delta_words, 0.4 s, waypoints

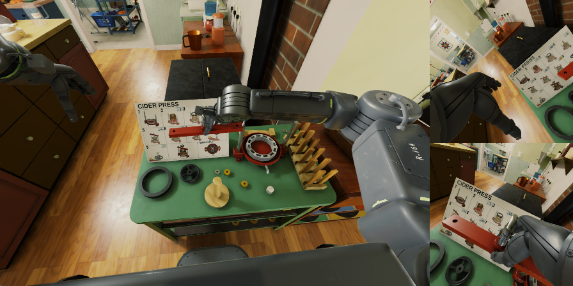R -33 390 371, -34 94 -9, -11 5 99, 26, tips 12 20 104, 18 58 105, 4 59 105, -10 58 102, -23 57 91. L -314 233 304, 0 100 0, 10 0 -99, 81, tips 13 10 103, 18 -89 104, 3 -89 105, -11 -90 102, -24 -88 86. Base. Head -6 52. Camera 645, 0 78 62, 100 0 0

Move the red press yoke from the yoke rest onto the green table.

R left 65 down 10 near 84 ccw 8 close 15t500526491i499486496m500493497r500497499l500499500 L right 1 tipaway 0 B500500500
